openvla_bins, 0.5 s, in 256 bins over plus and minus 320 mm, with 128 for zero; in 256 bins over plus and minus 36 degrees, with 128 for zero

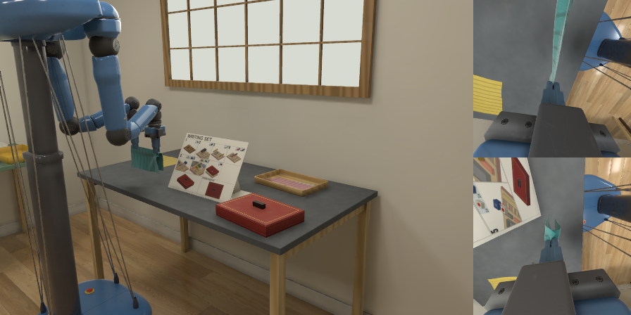R -403 -35 2011, 2 97 25, -65 20 -74, 2. L -536 -61 2120, 1 97 25, -65 20 -74, 2. Base. Camera 654, -2 -97 -25

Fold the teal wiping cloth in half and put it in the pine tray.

128 128 128 128 128 128 3 128 128 128 128 128 128 0 114 93 140
